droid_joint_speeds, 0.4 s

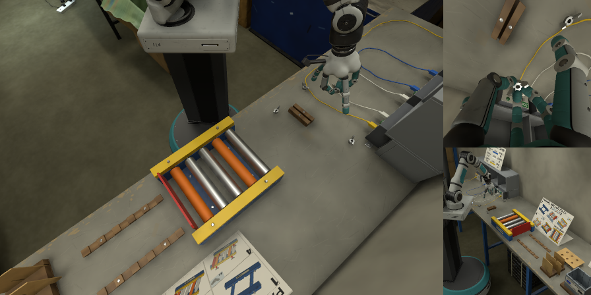R joints -72 34 105 1 24 -42, 243 568 154, 8 27 -96, -41 89 21, 13, tips 0 -15 146, 89 -29 145, 9 12 146, -8 11 146, -97 -32 142. Torso joints 744. Camera 759 256 721, -43 -10 -90, -9 99 -7

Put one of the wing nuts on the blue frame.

[0.38, -0.14, 0.29, 0.02, -0.29, -0.55, 1.00, 0.000, 0.000, 0.000, 0.000, 0.000, 0.000, 0.000, 0.000, 0.000, 0.000, 0.000, 0.000, 0.000, 0.000, 0.000, 0.000]
